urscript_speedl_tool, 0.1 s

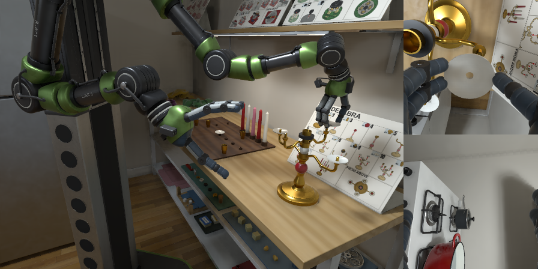R 52 193 470, 90 14 -42, 13 -99 -6, 126, tips 0 -75 146, 12 74 147, -12 74 147. L 429 258 801, -2 100 1, 90 1 43, 49, tips 0 33 145, 12 -32 147, -12 -33 146. Base. Camera 535, 0 36 93, 100 0 0

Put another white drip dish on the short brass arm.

speedl(in_tool([0.000, 0.000, 0.000, 0.00, 0.00, 0.00]), a=5) # right
rq_move(0) # right
set_thumb([0.000, 0.000, 0.000]) # right
set_index([0.000, 0.000, 0.000]) # right
set_middle([0.000, 0.000, 0.000]) # right
speedl(in_tool([0.019, 0.016, 0.003, 0.00, 0.00, 0.00]), a=5) # left
rq_move(187) # left
set_thumb([0.000, 0.000, 0.000]) # left
set_index([0.000, 0.000, 0.000]) # left
set_middle([0.000, 0.000, 0.000]) # left
set_base([0.000, 0.000, 0.00])
